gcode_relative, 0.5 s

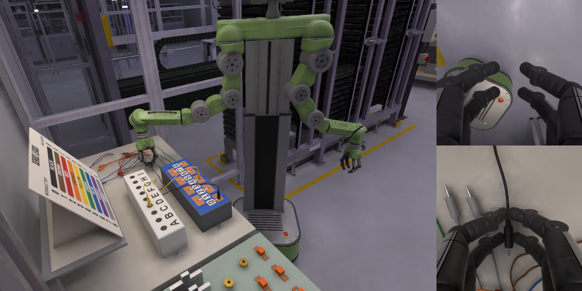R 235 -631 857, 13 8 -99, 54 -84 1, 0, tips 18 -7 146, 18 6 146, -18 11 147, -18 -13 147. L 3 489 670, 0 1 -100, 89 47 0, 24, tips 18 20 146, 18 -20 147, -18 -20 147, -18 20 147. Base. Camera 1338 -123 1586, -87 -11 -49, -9 99 -6

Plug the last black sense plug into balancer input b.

T1 G91 G1 X20.7 Y-12.1 Z-0.2 A0.3 B0.0 C32.6 S0.0
T2 G91 G1 X0.0 Y0.0 Z0.0 A0.0 B0.0 C0.0 S23.3
